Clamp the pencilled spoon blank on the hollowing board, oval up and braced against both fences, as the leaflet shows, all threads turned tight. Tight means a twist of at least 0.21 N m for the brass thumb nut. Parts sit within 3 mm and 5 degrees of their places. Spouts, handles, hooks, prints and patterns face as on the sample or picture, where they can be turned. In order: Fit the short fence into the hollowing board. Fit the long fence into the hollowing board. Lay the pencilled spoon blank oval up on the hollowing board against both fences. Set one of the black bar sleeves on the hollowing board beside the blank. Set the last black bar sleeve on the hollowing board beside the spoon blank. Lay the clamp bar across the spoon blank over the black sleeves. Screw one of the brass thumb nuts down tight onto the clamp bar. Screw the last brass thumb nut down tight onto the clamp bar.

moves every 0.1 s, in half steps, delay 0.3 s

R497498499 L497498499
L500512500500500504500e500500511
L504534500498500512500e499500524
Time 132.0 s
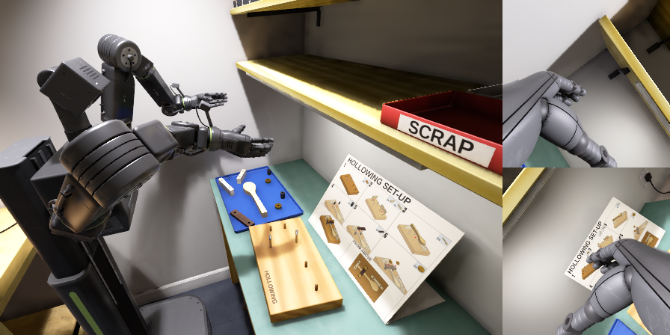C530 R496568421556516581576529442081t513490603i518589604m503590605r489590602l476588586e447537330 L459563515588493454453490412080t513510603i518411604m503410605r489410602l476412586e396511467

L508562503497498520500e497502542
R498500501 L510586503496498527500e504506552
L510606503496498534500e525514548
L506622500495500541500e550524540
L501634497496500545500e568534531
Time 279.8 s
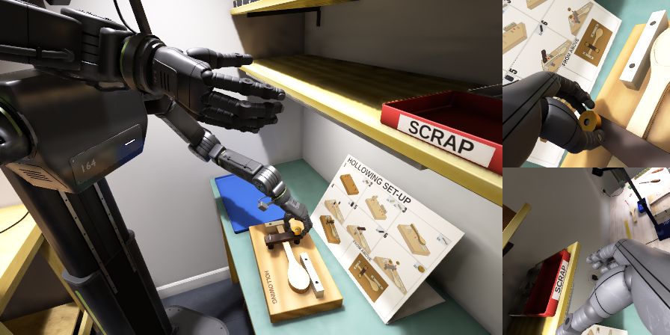C530 R499512330592516535529529409081t513490603i518589604m503590605r489590602l476588586e406481282 L523649408499600499403499522031t514482604i521439605m505438605r492466551l482467546e445596465

L496500501i499500500l500500501
Ll500500501
L498500501500498500500
hold
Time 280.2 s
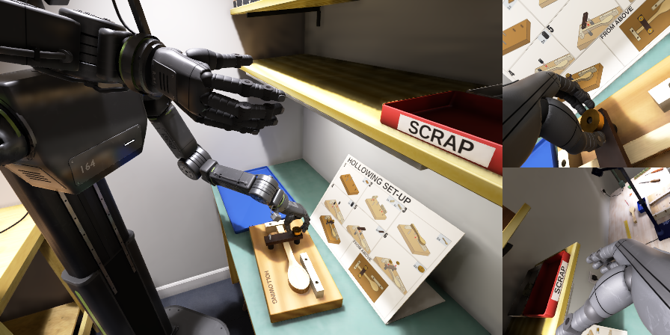C530 R499513329592516535529529409081t513490603i518589604m503590605r489590602l476588586e406481282 L523648409500600500404500472031t513483604i521439605m505438605r492466555l482467549e440602450

hold
L498498501500506500500t500498500i500502500m500502500
L498498501500518500500t500496500i500505500m500505500
L499498503500556500500t500496500m500505500e515480565
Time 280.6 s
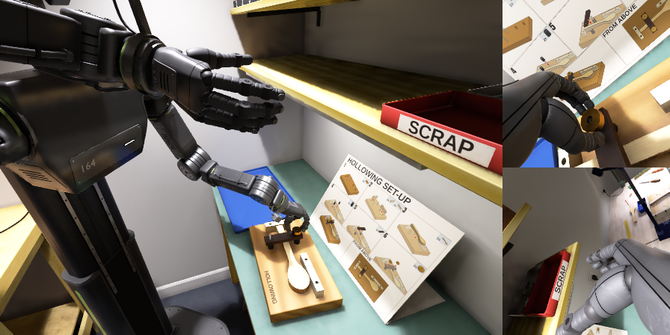C530 R499512329592516535529529409081t513490603i518589604m503590605r489590602l476588586e406481282 L523648409500600500404500471031t513483604i520439605m505438605r492466555l482467550e440602450

L499498503500598500500t500496500i500503500m500505500
L497500503500630500500t500501500i500501500m500501500
L496500501500646500500t500496499i500502499m500502499
L497498503498652501500t500491498i500504499m500504498r500500498l500499498
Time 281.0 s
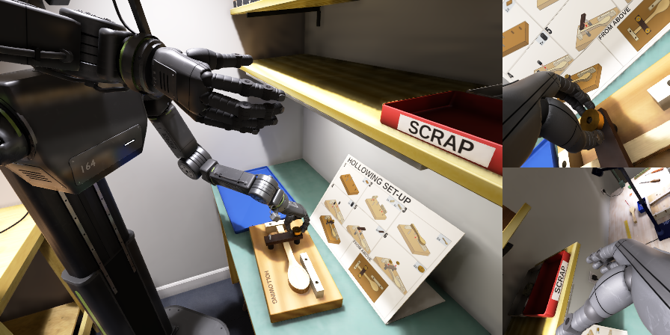C530 R499513329592516535529529409081t513490603i518589604m503590605r489590602l476588586e406481282 L523648409500600500401500487025t513480604i520442606m505442606r492466555l482467550e441600457

L498498505498652501500t500488497i500506498m500506497l501500498
L502496510498650501500i500504499m500506498r500500497l501499498
L504496509498648501500t500489497m500507498l501499498
L505494507496650500500r500500498l500500498
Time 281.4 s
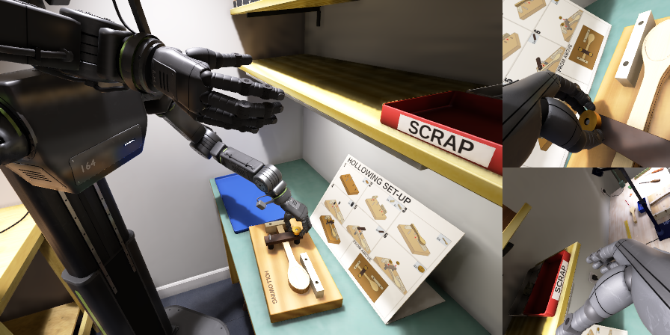C530 R499512330592516535529529409081t513490603i518589604m503590605r489590602l476588586e406481282 L523649408500600501415499552024t513479604i520444605m505442605r492466555l482467549e450590472

L503492503494646500500t498490498i499504499r500500498l500500498
L502492499492608501500t497491498i499505499r500500498l500500498
L502492499492564501500
Lr499500498l500500498
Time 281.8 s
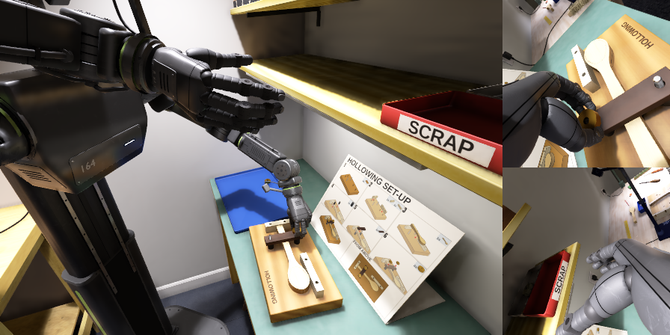C530 R499512329592516535529529409081t513490603i518589604m503590605r489590602l476588586e406481282 L522649409500600503489497599022t515477604i521444605m505442605r492466552l482466546e468579471

hold
hold
L501494497t496490498r500499498l500499499
Lt497493498i499504499m500505498r500499499
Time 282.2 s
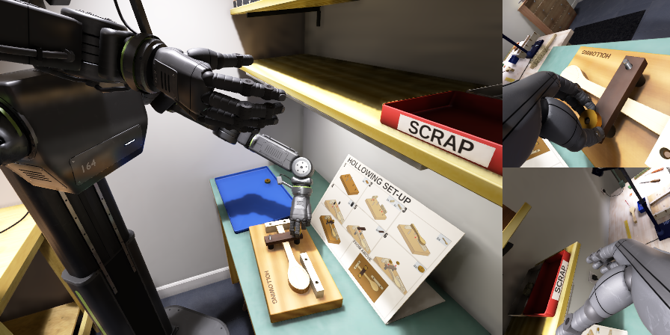C530 R499513330592516535529529409081t513490603i518589604m503590605r489590602l476588586e406481282 L523649410500600500525500597022t515478604i520444605m505442605r492466550l482466545e472578466

L501494497500494500500t499497500i500501500m500502500r501500500l501500500
L501496497500482500500t500500499i500499500m500499500r500501501l500501501
L502496499502444499500t500501500i500498500m500498500
L500498500502402499500t499501500i500497500m500497500
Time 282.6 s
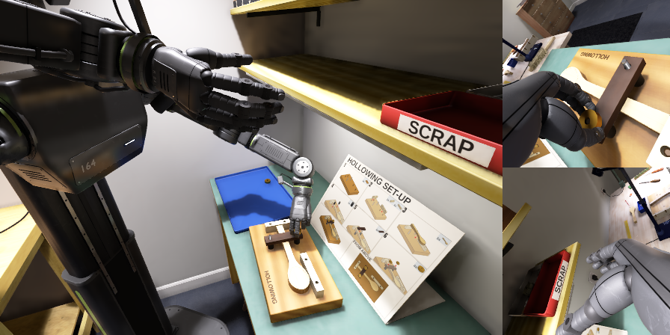C530 R499512330592516535529529409081t513490603i518589604m503590605r489590602l476588586e406481282 L522649410500600499527501596022t515478604i520444605m505442605r491465548l482466543e472578465

L496498501502370499500t499502500i500497500m500497500e438506572
L493498498499356498500e423526554
L494494496497352497500
L498494494496350495500m500499500
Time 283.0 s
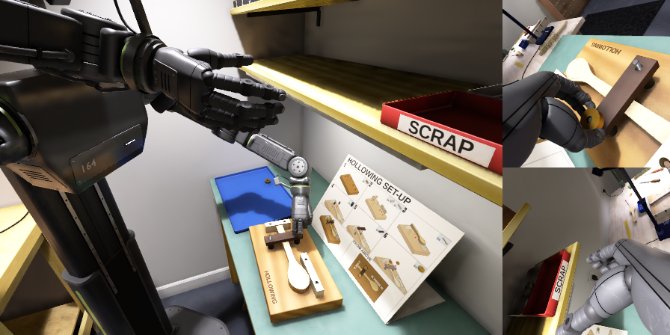C530 R499513329592516535529529409081t513490603i518589604m503590605r489590602l476588586e406481282 L523649410499600502494498600027t515480604i521441605m505440606r492466549l482467544e466579473

L502492495495346493500e394600439
L504494500499342492500r500500501e396604399
L502494506500340494500t499501500i500499500r500500503l501501502
L499496509502348495500m500501500l501501504
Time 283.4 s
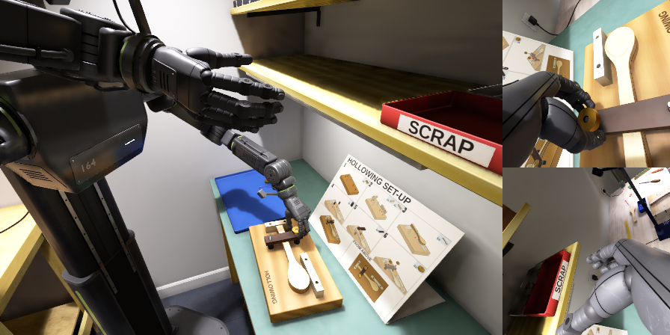C530 R499512330592516535529529409081t513490603i518589604m503590605r489590602l476588586e406481282 L522649409498600501425497566030t515482604i521440605m505438606r492466549l482467544e453588473

L497498508503388497500t498501500r500501503
L495498504503434497500i499500500r500500502
Lr500500502l500500502
L497500503502488499500
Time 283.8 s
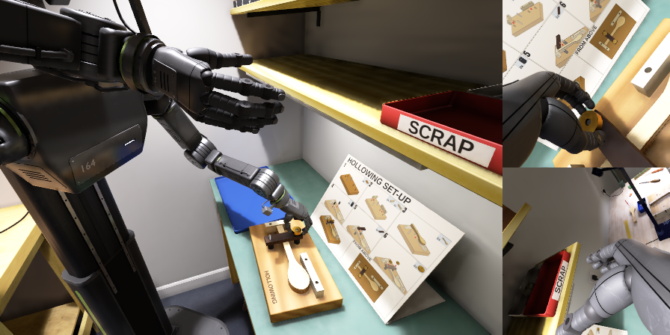C530 R499512329592516535529529409081t513490603i518589604m503590605r489590602l476588586e406481282 L523648409499600499400499500031t514482604i521439605m505438606r492466551l482467546e442599459

Lr500500502
Ll500500501
Lt500498500i500502500m500503499
L497498499500506500500t500496500i500504500m500506499
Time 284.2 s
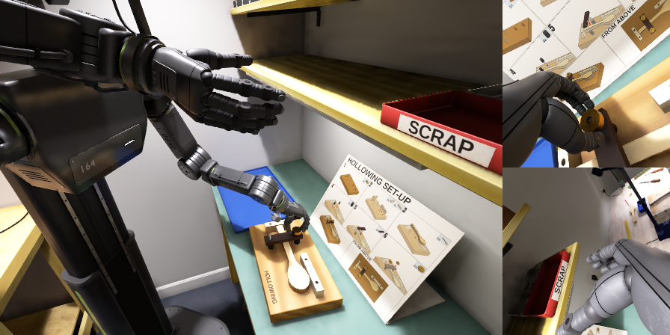C530 R499513329592516535529529409081t513490603i518589604m503590605r489590602l476588586e406481282 L523648409501600500404501471031t513482604i520439605m505439606r492467554l482468549e440602450

L498498501500518500500t500496500i500504500m500505500
L499498503500550500500t500496500i500505500m500502500
L497500503500584500500t500496500i500499500m500499500
L497500503500610500500t500497499i500501499m500502499e543448614
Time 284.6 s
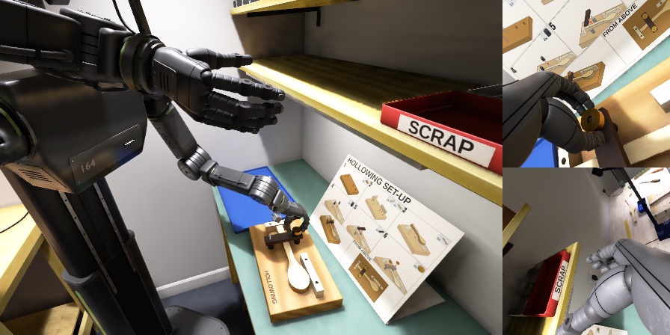C530 R499512329592516535529529409081t513490603i518589604m503590605r489590602l476588586e406481282 L523648409500600500404501472026t513480604i520441605m505442605r492467555l482468550e440602451

L496500501500624500500t500493499i500504499m500504499r500499499l500499499
L498498501498628501500t500490497i499507498m500508497r500500497l501500498
L499498503498630501500m500507498
L500496506498628501500t500489497m500508498r500500498l501500498
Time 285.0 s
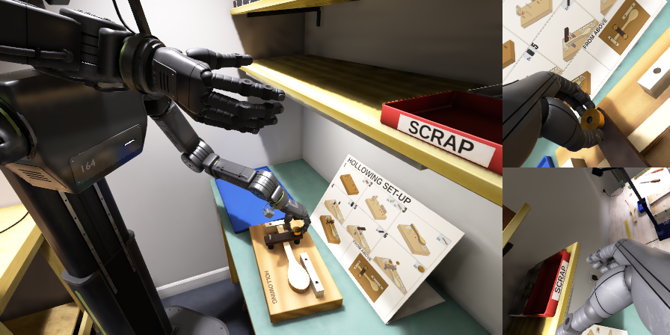C530 R499512329592516535529529409081t513490603i518589604m503590605r489590602l476588586e406481282 L523649409500600501400500507025t513479605i520441605m505441605r492467555l482468550e442599461

L501496508498628501500i500503500m500507498r500500498l501500498e589424525
L503496507498626501500r500500498
L501494504496622500500r500500498l500500498
L500494500494590500500
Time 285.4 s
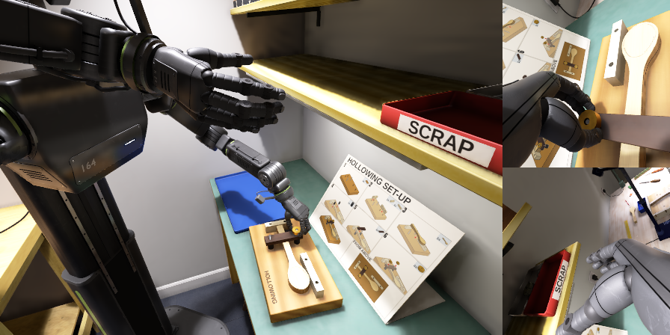C530 R499512330592516535529529409081t513490603i518589604m503590605r489590602l476588586e406481282 L522649409500600501429499571021t513478604i519445604m505443605r492467553l483468548e456585476

L500494500494554500500t497491498i499505499r500500498l500500498
hold
hold
L499496498t497490497r500499499l500499499
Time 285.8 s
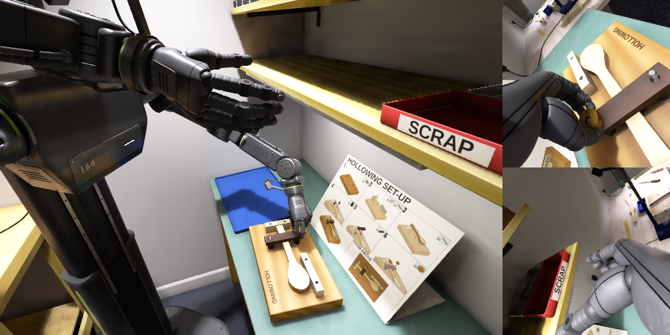C530 R499513329592516535529529409081t513490603i518589604m503590605r489590602l476588586e406481282 L523649410500600501489499599021t515477604i520443605m505443605r492467550l482467545e467579473

hold
Lt498492498i500503499m500506498
L500496500500494500500t499497500i500501500m500502500r500501500l500501500
L500496500500484500500t500501500i500499500m500499500
